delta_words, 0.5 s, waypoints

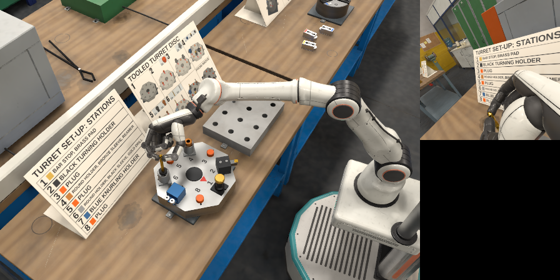R -167 1039 740, -15 52 -84, -98 2 19, 0, tips 24 52 154, 26 78 156, 9 64 89, -14 60 80, -31 59 72. Base. Camera 1223, 0 78 62, 100 1 0

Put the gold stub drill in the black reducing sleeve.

R down 30 tipaway 0t501508497i501493497m500500500r499500500l501500500 B500500500
